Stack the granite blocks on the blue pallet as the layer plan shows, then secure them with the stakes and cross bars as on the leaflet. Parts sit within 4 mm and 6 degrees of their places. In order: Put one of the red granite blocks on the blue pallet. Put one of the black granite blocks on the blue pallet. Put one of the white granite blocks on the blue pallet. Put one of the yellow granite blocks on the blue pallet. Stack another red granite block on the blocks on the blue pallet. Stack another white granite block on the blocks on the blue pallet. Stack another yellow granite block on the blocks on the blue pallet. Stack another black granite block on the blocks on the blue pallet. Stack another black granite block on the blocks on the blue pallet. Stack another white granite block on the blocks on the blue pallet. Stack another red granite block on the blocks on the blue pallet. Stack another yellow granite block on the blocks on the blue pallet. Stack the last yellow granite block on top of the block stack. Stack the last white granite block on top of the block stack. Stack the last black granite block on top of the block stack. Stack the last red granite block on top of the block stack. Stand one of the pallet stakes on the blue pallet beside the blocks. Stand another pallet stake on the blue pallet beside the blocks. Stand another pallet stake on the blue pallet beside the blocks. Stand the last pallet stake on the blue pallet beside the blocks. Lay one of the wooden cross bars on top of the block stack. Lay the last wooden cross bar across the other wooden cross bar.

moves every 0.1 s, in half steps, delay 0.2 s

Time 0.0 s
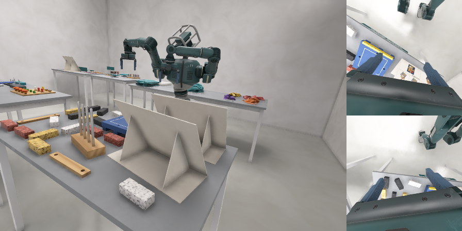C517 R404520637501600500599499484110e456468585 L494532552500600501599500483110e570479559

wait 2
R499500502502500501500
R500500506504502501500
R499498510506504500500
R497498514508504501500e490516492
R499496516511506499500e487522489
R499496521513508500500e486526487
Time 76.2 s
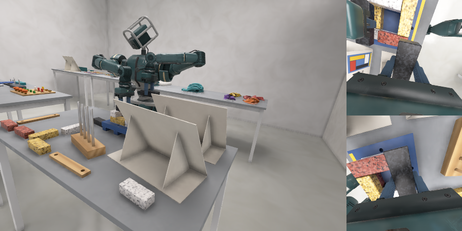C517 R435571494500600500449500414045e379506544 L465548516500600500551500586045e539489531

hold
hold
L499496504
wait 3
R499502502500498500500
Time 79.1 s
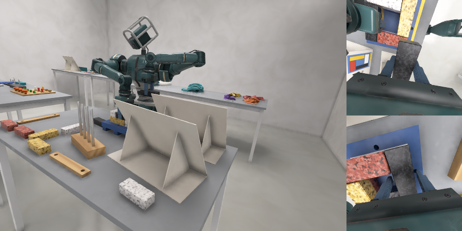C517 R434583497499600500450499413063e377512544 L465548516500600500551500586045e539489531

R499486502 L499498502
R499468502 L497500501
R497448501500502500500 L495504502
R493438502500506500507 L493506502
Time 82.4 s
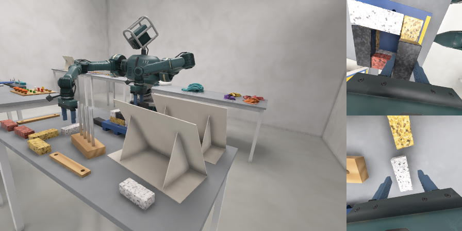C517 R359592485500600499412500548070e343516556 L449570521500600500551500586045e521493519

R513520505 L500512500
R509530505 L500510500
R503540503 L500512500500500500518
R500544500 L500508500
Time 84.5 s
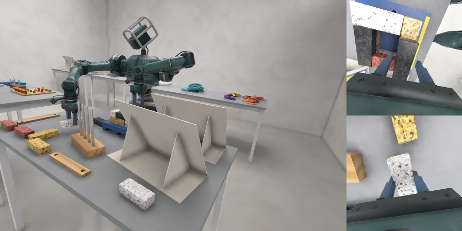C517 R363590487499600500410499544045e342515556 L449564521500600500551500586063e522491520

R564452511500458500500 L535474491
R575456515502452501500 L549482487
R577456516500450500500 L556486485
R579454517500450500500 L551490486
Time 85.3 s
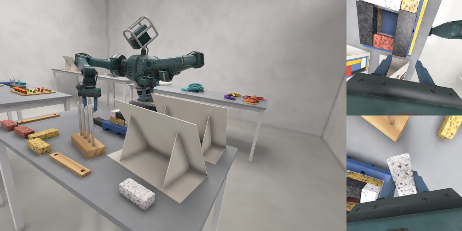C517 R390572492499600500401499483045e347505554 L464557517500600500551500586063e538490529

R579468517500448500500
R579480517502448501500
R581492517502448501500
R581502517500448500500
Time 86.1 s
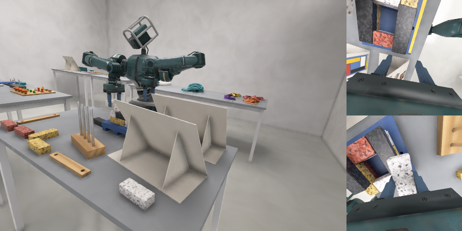C517 R422568499500600500438500421045e364503547 L465557516500600500551500586063e539491530

R524504504500484500500
hold
hold
R499496502
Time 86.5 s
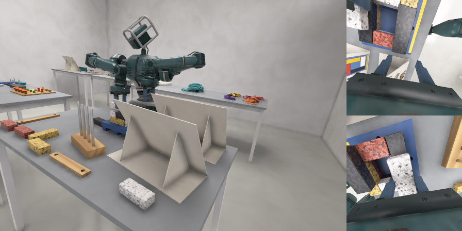C517 R428569500500600500449500414045e368505546 L465557516500600500551500586063e539491530

hold
hold
R499502502503498499500
R497506501
R497510501503498499500
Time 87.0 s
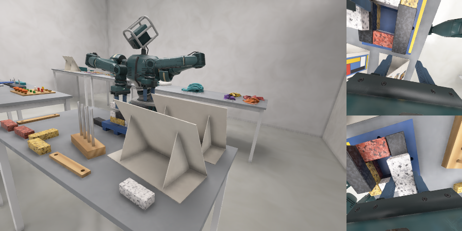C517 R428570500501600501450501414045e368505546 L465557516500600500551500586063e539491530

R498512499
R500512500
R500512500500500500518
R502508501
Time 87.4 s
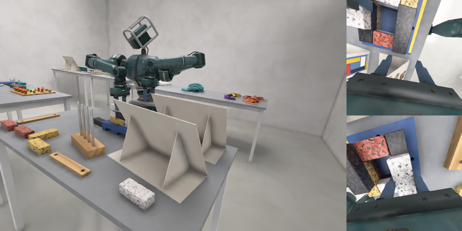C517 R427573500501600501450502413045e368507546 L465557516500600500551500586063e539491530

R499508502
hold
hold
R500500500
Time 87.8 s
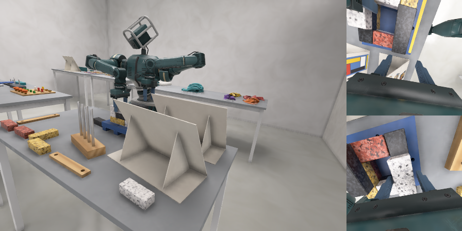C517 R427574500501600501450502413063e368507546 L465557516500600500551500586063e539491530

hold
R500498500
R500486500
R500468500
R502440501
R502412501
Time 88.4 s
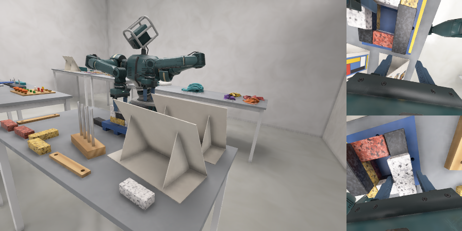C517 R427571500501600501450502413063e367506546 L465557516500600500551500586063e539491530

R500390500
R499386502497500501500
R499396502e509440511
R500412500
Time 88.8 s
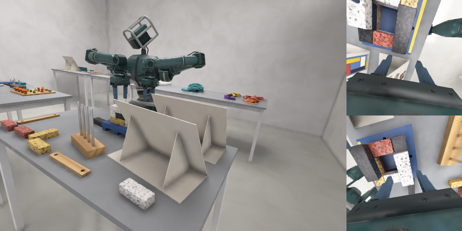C517 R427550500501600501450501413063e368496547 L465557516500600500551500586063e539491530

R500440500
R502466501
R500484500
hold
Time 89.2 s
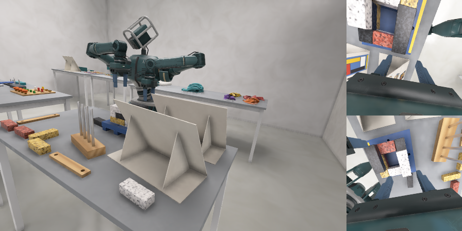C517 R427536500500600500450500413063e369488549 L465557516500600500551500586063e539491530

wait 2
R500500500
hold
B500500501
B500501503
B500503505
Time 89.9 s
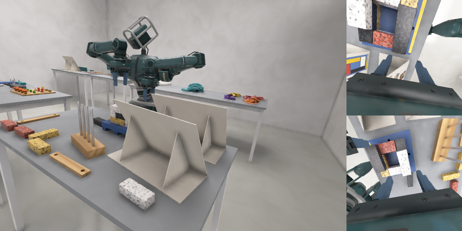C517 R427536500500600500450500413063e370488549 L466557516500600500551500586063e539491530

B500504507
B500505509
B500505511
B500506512
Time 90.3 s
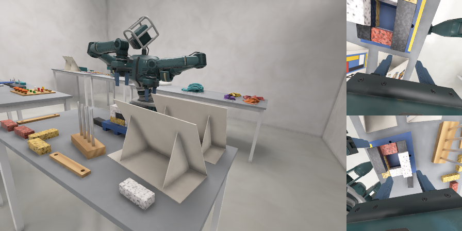C517 R432536500500600500452500412063e372488547 L470557516500600500549500587063e542491532

B500507514
B501508515
B501508516
B500508517
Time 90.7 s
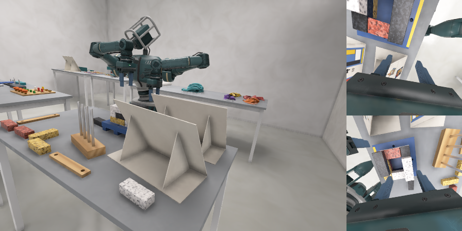C517 R439536498500600500456500410063e378488544 L477557517500600500545500589063e548491535

B500509517
B500509518
B501509518
B500509518
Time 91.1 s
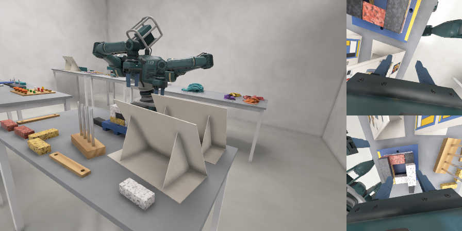C517 R448536497500600500460500408063e385488539 L484557517500600500541500591063e556491539

B500509517
B500509517
B501508516
B501507514
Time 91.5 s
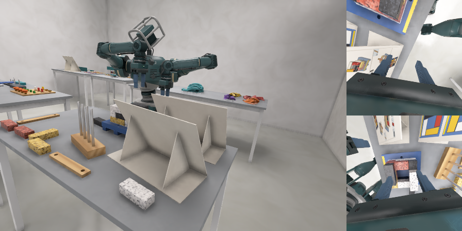C517 R458536497500600500465500406063e393488535 L493557519500600500536500593063e563491544

B500506513
B500506512
B500505510
B500504508
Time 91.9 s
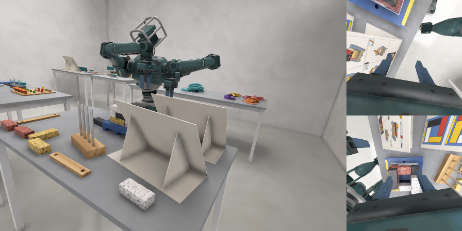C517 R466536496500600500469500405063e399488533 L500557520500600500532500595063e569491548

B500503506
B500502504
hold
hold
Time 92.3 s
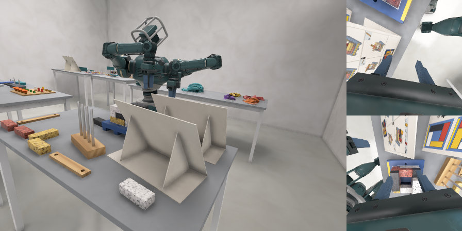C517 R469536496500600500470500404063e402488531 L502557520500600500531500595063e571491550

hold
hold
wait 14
B497501502
B488507510
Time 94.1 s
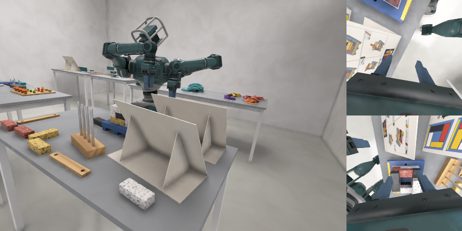C517 R469536496500600500470500404063e402488531 L502557520500600500531500595063e571491550

B475514521
B466518528
B467517527
B478512518
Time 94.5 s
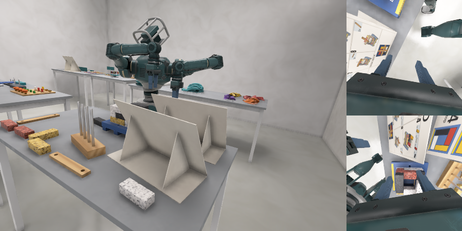C517 R482536508500600500476500403063e411488537 L514557533500600500525500597063e579491563

B493505509
B503505510
B507510520
B508517534
